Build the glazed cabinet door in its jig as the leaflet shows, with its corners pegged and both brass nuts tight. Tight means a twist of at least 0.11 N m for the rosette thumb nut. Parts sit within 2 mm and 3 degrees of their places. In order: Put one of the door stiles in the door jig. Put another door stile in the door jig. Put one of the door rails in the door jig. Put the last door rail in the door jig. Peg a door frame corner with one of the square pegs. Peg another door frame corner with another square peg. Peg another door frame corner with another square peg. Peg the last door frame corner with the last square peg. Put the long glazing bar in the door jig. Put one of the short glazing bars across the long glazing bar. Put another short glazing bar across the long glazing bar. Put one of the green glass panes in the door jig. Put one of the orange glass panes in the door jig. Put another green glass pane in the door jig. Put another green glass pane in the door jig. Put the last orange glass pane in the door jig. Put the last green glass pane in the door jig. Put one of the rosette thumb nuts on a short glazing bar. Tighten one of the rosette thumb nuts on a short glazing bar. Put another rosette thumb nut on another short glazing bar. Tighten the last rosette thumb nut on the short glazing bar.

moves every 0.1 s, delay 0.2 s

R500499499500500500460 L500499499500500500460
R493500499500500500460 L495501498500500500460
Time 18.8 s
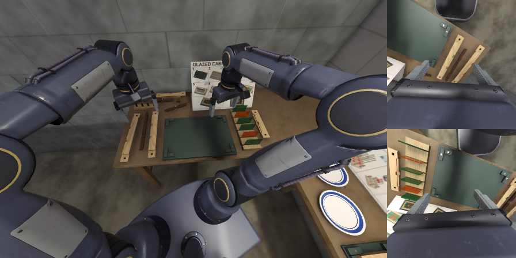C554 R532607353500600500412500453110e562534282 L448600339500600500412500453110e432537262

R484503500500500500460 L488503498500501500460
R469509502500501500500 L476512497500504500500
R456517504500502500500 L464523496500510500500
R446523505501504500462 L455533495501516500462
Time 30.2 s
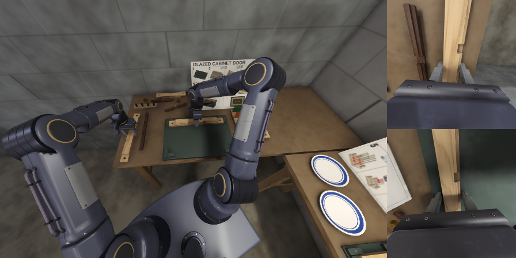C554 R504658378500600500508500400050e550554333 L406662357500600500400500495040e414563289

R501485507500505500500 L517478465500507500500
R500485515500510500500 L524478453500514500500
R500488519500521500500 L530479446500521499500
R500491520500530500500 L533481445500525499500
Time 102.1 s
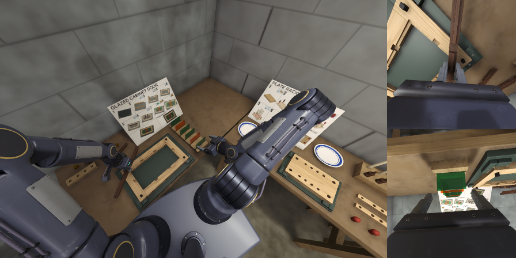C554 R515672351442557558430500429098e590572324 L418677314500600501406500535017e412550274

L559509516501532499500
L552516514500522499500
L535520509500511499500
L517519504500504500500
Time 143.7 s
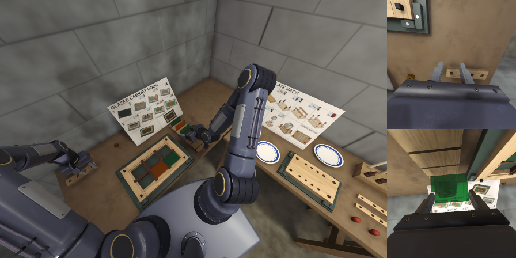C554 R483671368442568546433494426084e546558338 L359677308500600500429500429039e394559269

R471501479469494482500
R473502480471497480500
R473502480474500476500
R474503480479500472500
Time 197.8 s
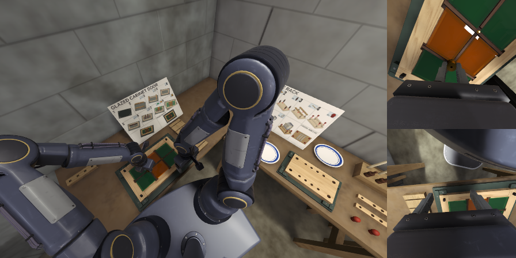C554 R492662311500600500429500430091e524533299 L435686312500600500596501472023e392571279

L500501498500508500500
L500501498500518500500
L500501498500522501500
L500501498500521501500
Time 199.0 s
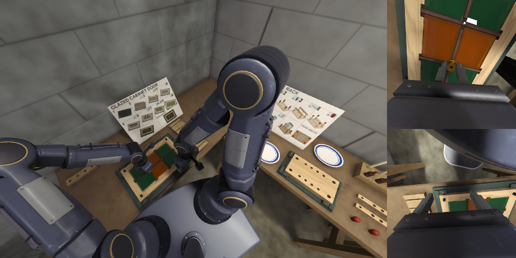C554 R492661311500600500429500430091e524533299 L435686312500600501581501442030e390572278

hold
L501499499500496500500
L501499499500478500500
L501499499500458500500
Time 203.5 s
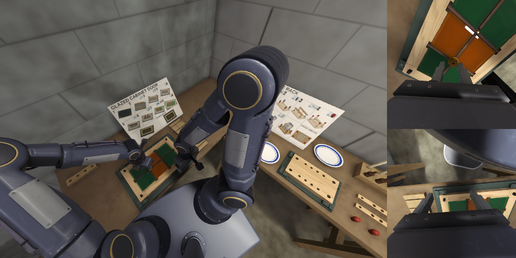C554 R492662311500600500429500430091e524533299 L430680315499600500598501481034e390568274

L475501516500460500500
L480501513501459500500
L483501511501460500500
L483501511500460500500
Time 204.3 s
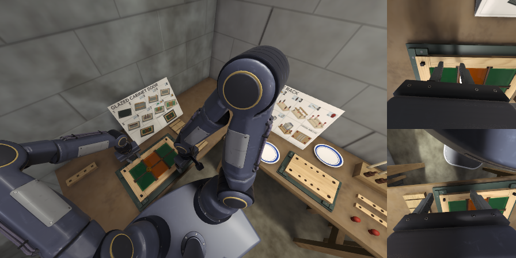C554 R492662311500600500429500430091e524533299 L412681327500600500566500576040e391568275

L484501510500460500500
L484502510500459500500
L485501510500460500500e502504506
L485501510500460500500
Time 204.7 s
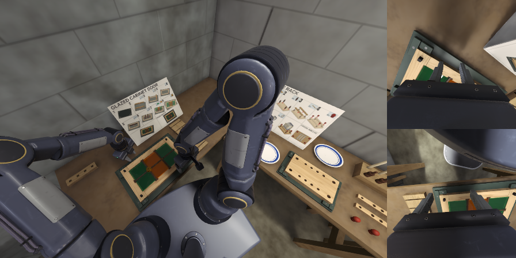C554 R492662311500600500429500430091e524533299 L405682331500600500512500599040e393568278

L484502510500460500500
L484502511501461500500
L484501510501460500500
L485501510500461500500
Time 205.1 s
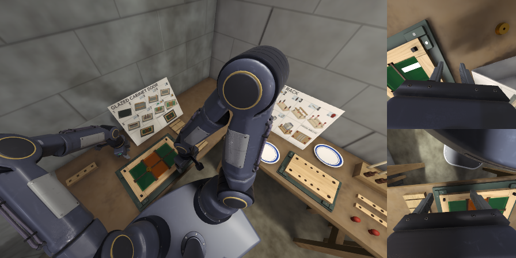C554 R492662311500600500429500430091e524533299 L399683336500600500454500589040e394570280

L485501510500461500500
L484502510500460500500
L485502510500460500500
L485502510500460501500
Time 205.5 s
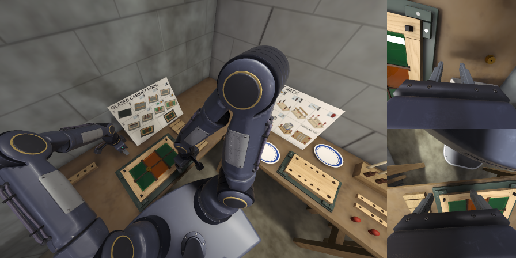C554 R492662311500600500429500430091e524533299 L391684341500600500409500543040e396572284

L484501510500461501500
L484501510501461500500
L482502511501460500500
L479504513500460500500
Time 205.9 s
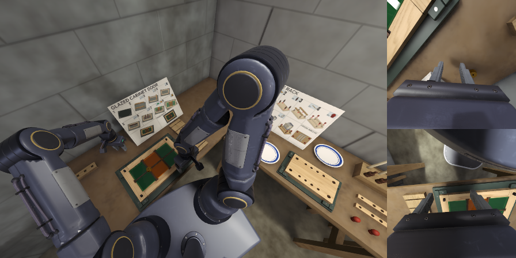C554 R492662311500600500429500430091e524533299 L384685345500600500401500486040e399575288

L474505517500462500500
L471506519501467500500
L473507518501479500500
L479506513500490501500
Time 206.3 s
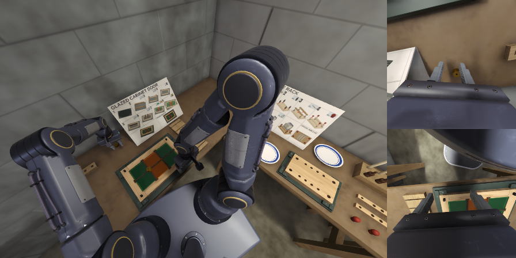C554 R492662311500600500429500430091e524533299 L375687351500600500420500440040e399584293

L490503506
hold
hold
hold
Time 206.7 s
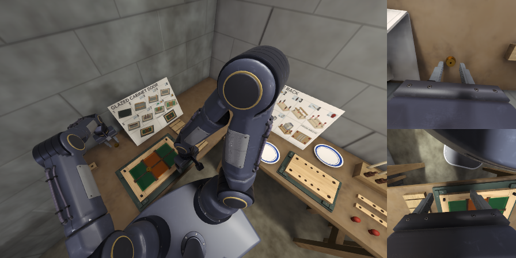C554 R492662311500600500429500430091e525533299 L368689356499600500430499429040e398591295

hold
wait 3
L502507500501500499500
L502515501
L502516501500500499500
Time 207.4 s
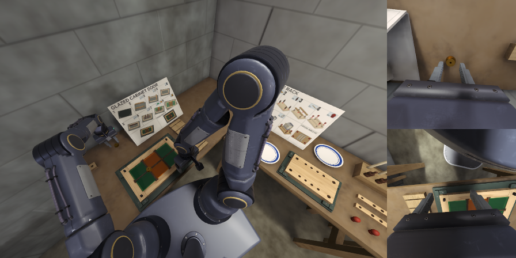C554 R492662311500600500429500430091e524533299 L368690356500600500429500429040e398591295

L501509501
L501504499
hold
hold
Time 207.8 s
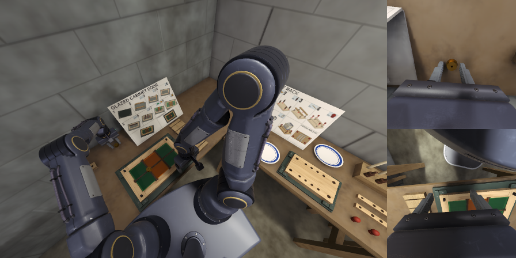C554 R492662311500600500429500430091e525533299 L368695357501600500429501429040e398596296

L500499499501500500476
hold
L500499499500500500500
hold
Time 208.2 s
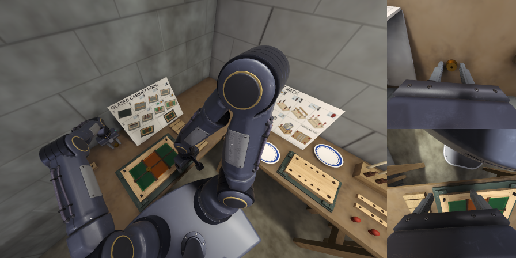C554 R492662311500600500429500430091e524533299 L368696357501600501429501429040e397595296

hold
hold
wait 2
R508495503 L501495500
R517491508 L502490499
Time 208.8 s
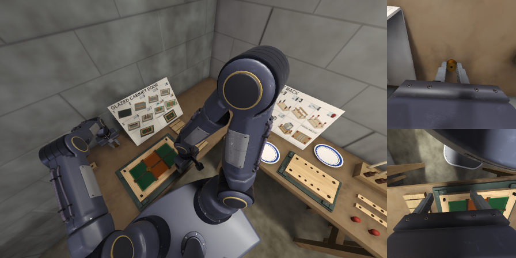C554 R492662311500600500429500430091e525533299 L368695357501600501429501429024e397596296

R532493514 L505479498500499500500
R540499518 L512470496500496500500
R537504517 L527466491500486500500
R527507512501500500500 L542468485500475500500
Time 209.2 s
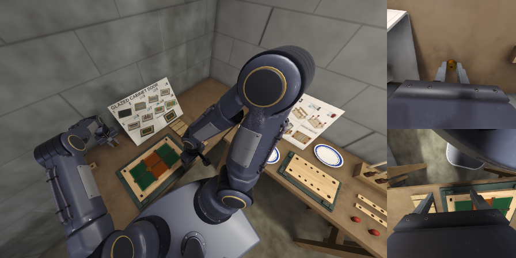C554 R505660318499600500429499430091e537532299 L371686356501600501433501426024e399589295

R513505506 L547476483499467500500
L546484484499463500500
R500500500 L544491484500461499500
L542494485500461499500
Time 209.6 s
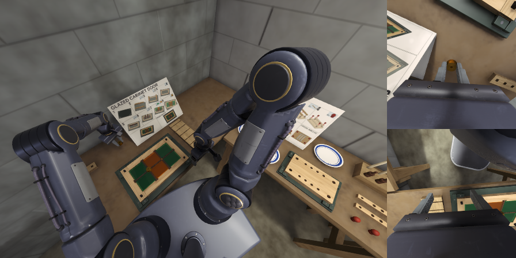C554 R510662320499600500429500430091e539533300 L391677349500600501476501403024e410570292

L542496485500460500500
L543497485499460500500
L544498484500460500500
L544499484500460500500
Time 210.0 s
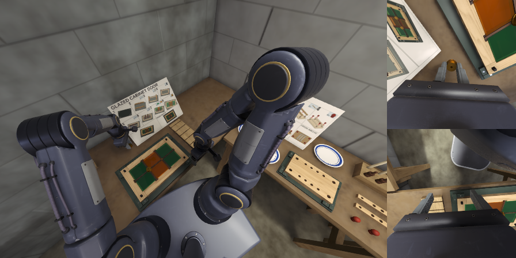C554 R510662320500600500429500430091e539533300 L406676344500600501526501403024e425561292

L543500485500460500500
L543500485500460500500
L545501484500461500500e541494495
L549503482500462500500
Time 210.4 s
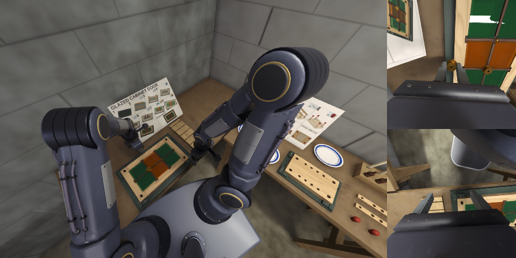C554 R510662320500600500429500430091e538533300 L424676338499600501575501434024e442557291

L550505482500469500500
R500499499 L550507482500477500500
L538510486500487500500
L523511491
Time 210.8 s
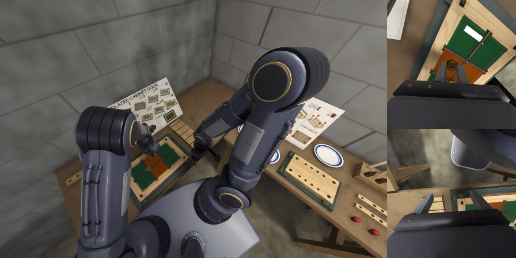C554 R509661320499600500429500430091e538533300 L447679330499600500597501476024e461556288

L510508495500499499500
hold
hold
hold
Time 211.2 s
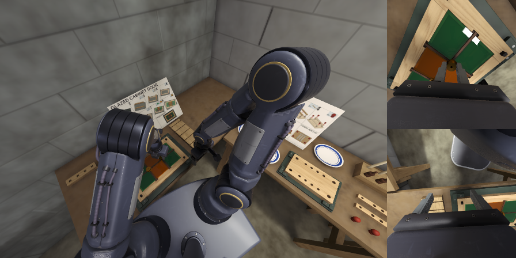C554 R509661320499600500429500430091e539533300 L451682329499600500598501479024e465557288

hold
hold
hold
L499499499
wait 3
L500501499
L500503499
L499505498
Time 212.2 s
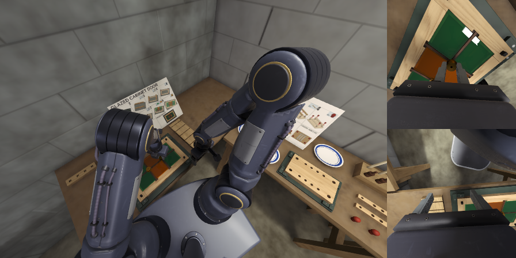C554 R510661320499600500429500430091e539533300 L451682329499600500598501479024e465557288

L499505498
L500505499
L500505499
L500504499
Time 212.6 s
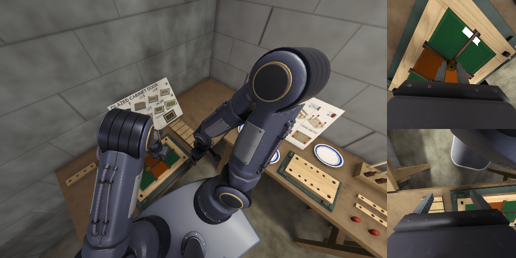C554 R510661320499600500429500430091e539533300 L451684328499600500598501478024e465559290

hold
L500499499
hold
hold
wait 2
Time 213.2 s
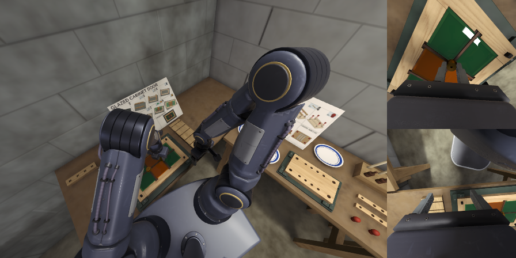C554 R510661320499600500429500430091e539533300 L451685329499600500598501479024e464559290

hold
L501500498500524500500
L501500498500549500500
L501500498500561500500
L501500498500562500500
L501500498499562500500
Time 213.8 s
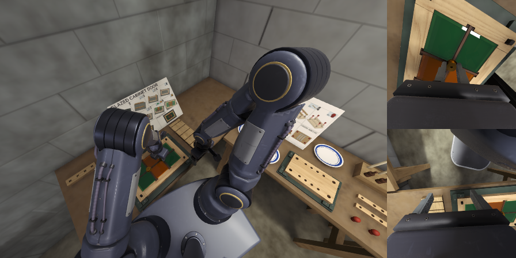C554 R510661320499600500429500430091e539533300 L451685329499600501571501430024e458558291

L501500497499562500500
L501500497499562500500
L501500497499562500500e472502503
L501500497499561500500
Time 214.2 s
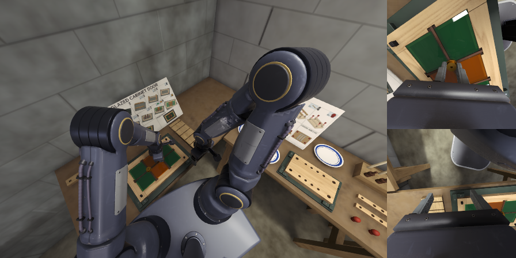C554 R510661320499600500429500430091e539533300 L451685329499600501489501401024e448557292

L501500496499562500500
L501501496499561500500
L500501496499562500500
L500501496499562500500
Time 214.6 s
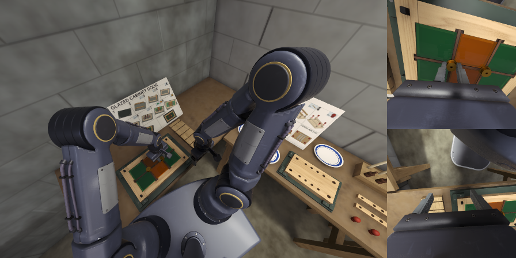C554 R510662320499600500429500430091e539533300 L451685329499600501416500446024e437558292

L500501496499562501500
L500501496499563501500
L500501497499561501500e473512502
L500501497499561501500
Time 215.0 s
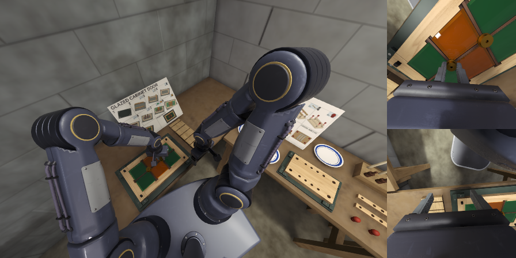C554 R510662320499600500429500430091e539533300 L451685329500600501403499522024e427561292

L499501497499562501500
L499501497499562501500
L499501497499562501500
L500501498500562501500
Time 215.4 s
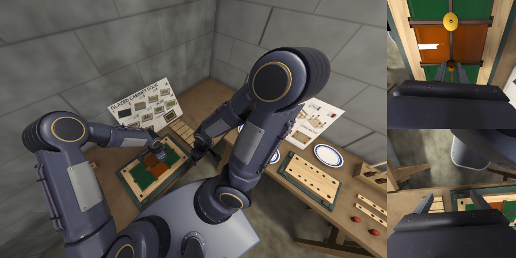C554 R510662320499600500429500430091e539533300 L451685329500600501467499594024e416566293

L500501498500561501500
L500501498499561501500
L500501498499562501500
L500501498499562500500
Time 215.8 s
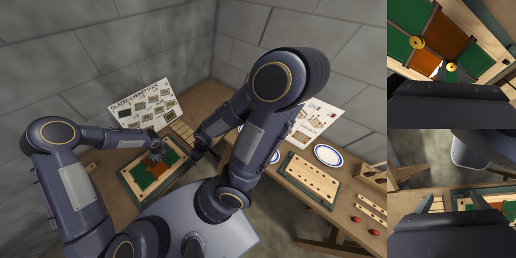C554 R510662320499600500429500430091e539533300 L451685329499600501552500585024e409571293

L500501498499561500500e484516500
L500501498500562500500
L501501498500558501510
L501501498500535501508
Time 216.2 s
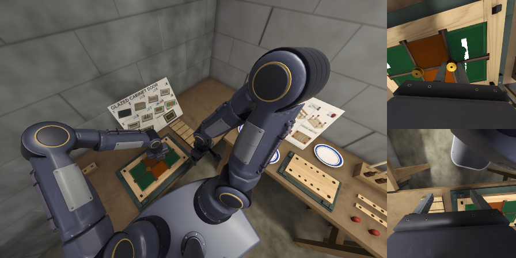C554 R510662320499600501429500430091e539533300 L451686329500600501599500511024e403577292

L500501498499509500500
L500501498500477500500
L500500499500453500500e507493501
L501499499501442499500
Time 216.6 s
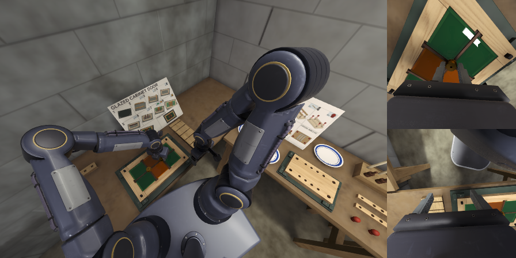C554 R510662320499600500429500430091e539533300 L451686328499600500599501486033e403578293

L500499499501438500500
L500499499501438500500
L500499500500439500500
L500499499500438499500
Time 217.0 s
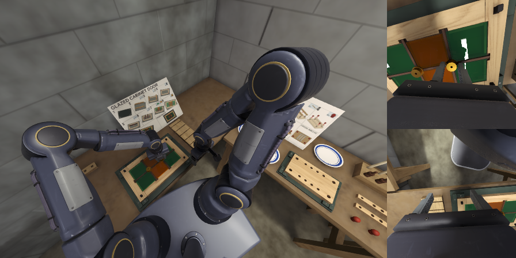C554 R510662320499600501429500430091e539533300 L451686328499600501577500564032e408573293

L500499499501439499500e514490500
L500499499501439500500
L500499499500439500500
L500499499500440500500
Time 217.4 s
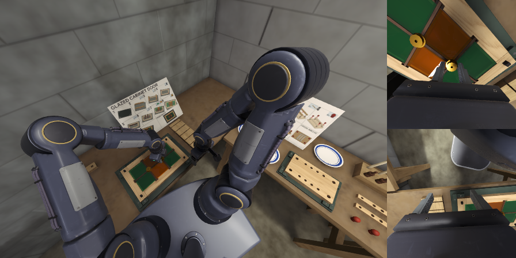C554 R510662320499600500429500430091e539533300 L451686328499600501486499599032e415568293

L500499499501440500500
L500499499501439500500
L500499499501439499500
L500499499501438499500
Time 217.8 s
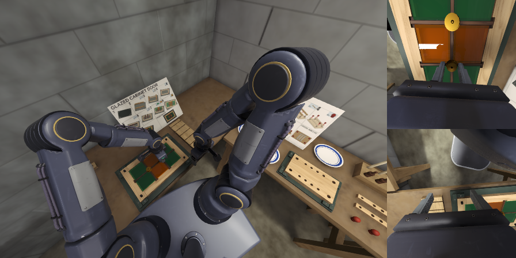C554 R510662320499600500429500430091e539533300 L451686328499600501421499561032e424563293

L500499498500439500500
L500500499500439500500
L500500499501439499500
L500499499501438499500e521496499
